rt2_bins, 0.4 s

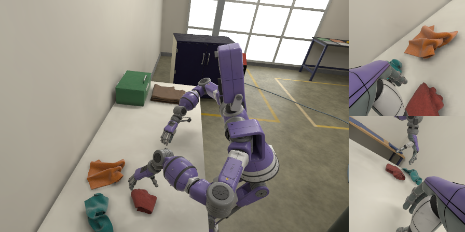R 401 -120 83, 15 31 -94, 40 85 34, 36, tips 15 21 124, 21 72 125, 4 72 125, -13 72 122. L 490 266 127, -12 1 -99, -99 2 12, 96, tips 15 10 124, 21 -100 126, 4 -104 125, -13 -104 122. Base. Camera 387 968 991, -1 -84 -54, -99 -5 9

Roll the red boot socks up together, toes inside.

0 128 128 128 128 128 128 158 128 128 128 128 128 128 128 128 128 128 128 128 108 127 128 127 94 132 1 128 128 128 128 128 128 128 128 128 128 128 128 128 128 128
